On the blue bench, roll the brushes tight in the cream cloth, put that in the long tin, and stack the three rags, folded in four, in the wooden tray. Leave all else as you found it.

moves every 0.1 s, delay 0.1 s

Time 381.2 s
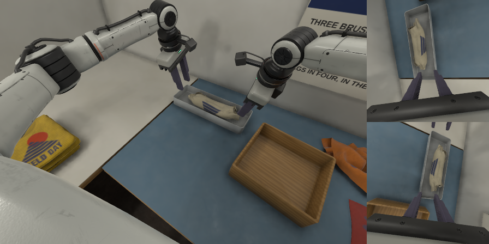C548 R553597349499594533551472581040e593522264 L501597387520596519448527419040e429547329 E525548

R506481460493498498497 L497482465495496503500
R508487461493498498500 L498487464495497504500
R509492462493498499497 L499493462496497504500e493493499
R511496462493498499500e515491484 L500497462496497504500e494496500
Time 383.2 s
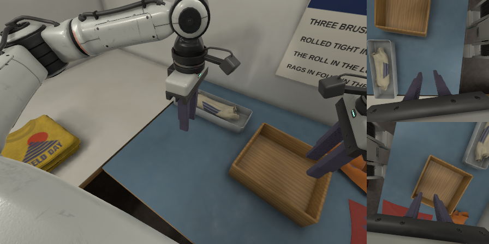C548 R574590295500600500543500590037e617514233 L503590328500600500457500410037e429538329 E525548

E451497
E421495
E393493
E370492
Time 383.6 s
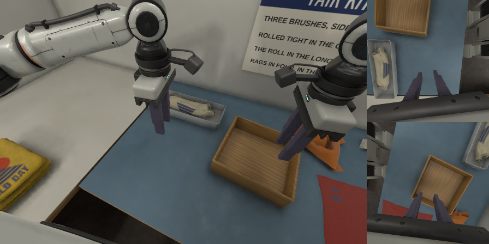C547 R557590310500600500520500598037e613514261 L480590327500600500479500402037e408538310 E512547

E352491
E341491
E337490
E340490
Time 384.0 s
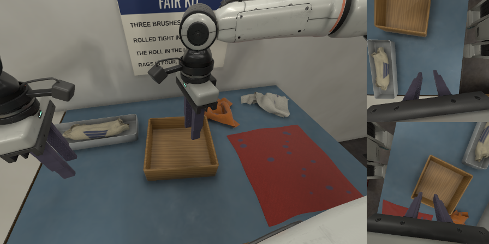C545 R497591329500600500457500590037e572515324 L426591295500600500543500410037e379539238 E474545

E351491
E369492
E394494
E423495
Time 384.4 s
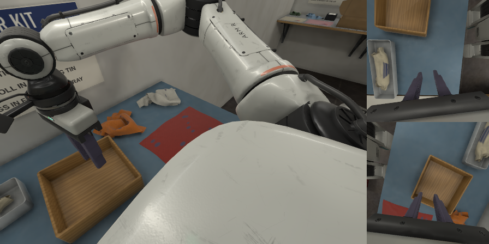C543 R438592308500600500411500546037e501516348 L402592238500600500589500454037e398540164 E437543

E454497
hold
hold
hold
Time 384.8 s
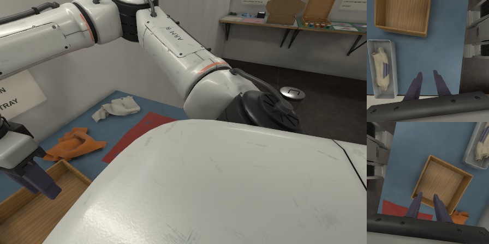C542 R423592293500600500404500527037e476516346 L402592217500600500596500473037e414540145 E425542

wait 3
E501500
E514502
E539505
E572509
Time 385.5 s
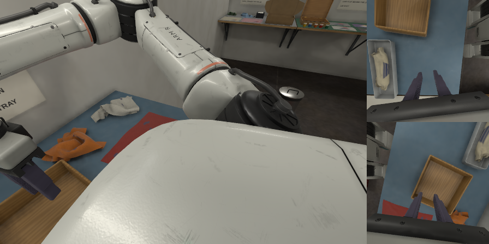C542 R424592294500600500404500528037e478516346 L402592218500600500596500472037e413540145 E426542

E603513
E627516
E640517
E641517
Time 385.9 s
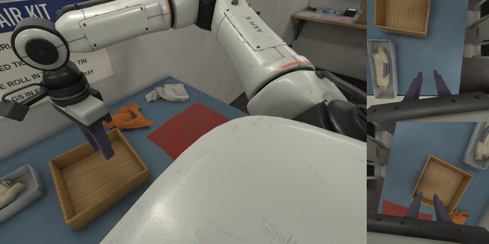C545 R461591321500600500427500568037e533515344 L407591264500600500573500432037e384539194 E453545

E630516
E607513
E575509
hold
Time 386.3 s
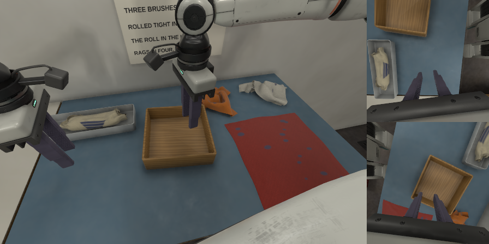C549 R510589329500600500469500595037e583513314 L435589305500600500531500405037e381537255 E482549

hold
hold
hold
hold
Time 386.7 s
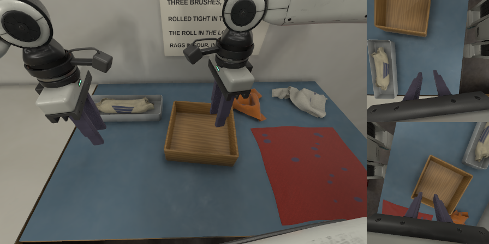C550 R524589327500600500483500599037e594513301 L446589313500600500517500401037e385537271 E490550

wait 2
B497500497
B488500484
B476501466
R502499498 L502498498 B467501453
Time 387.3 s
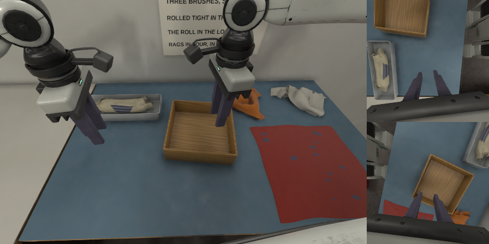C550 R524589326500600500483500599037e595513301 L446589313500600500517499401037e386537271 E490550

B464501451
L501500500 B469501458
R499500500 L499501501 B482501474
B495501490
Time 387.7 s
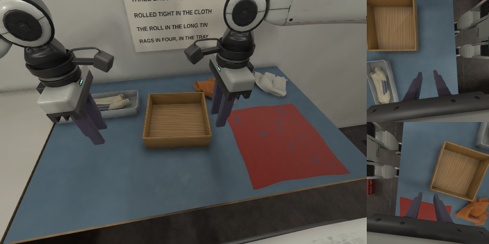C550 R524589327499600500483500599037e595513301 L446589313500600500517500401037e386537272 E490550

R498501503 L498502502 B501500495
L499501501 B502500490
B501500482
B500500474
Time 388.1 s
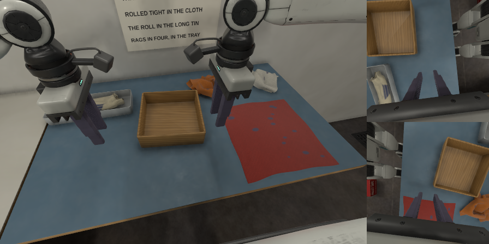C550 R524589327500600500483500599037e595513301 L446589313500600500517500401037e386537271 E490550

B500500468
R501500500 B500500462
B501500456
L501500500 B501500450
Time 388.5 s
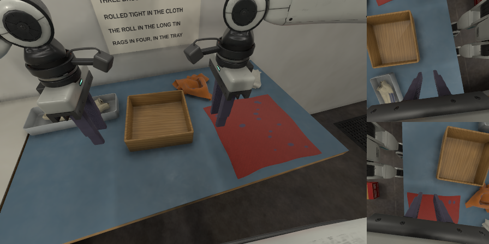C550 R524589327500600500483500599037e595513301 L446589313500600500517500401037e386537271 E490550

B500500445
B500500440
R501500499 B501500435
B501500431
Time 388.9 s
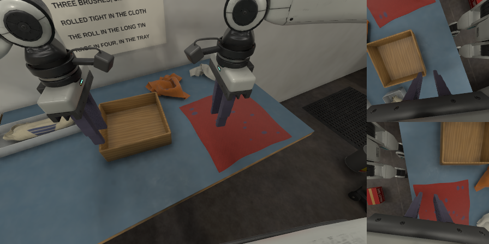C550 R524589327500600500483500599037e595513301 L446589313500600500517500401037e386537272 E490550

L500500501 B501500428
B501500426
B501500423
L501500500 B501500421
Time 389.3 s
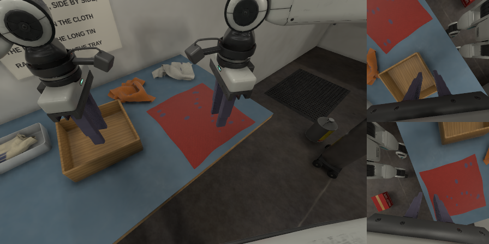C550 R524589327500600500483500599037e597513298 L446589313500600500517500401037e388537275 E490550

B501500419
B501499418
B501499418
B501500419
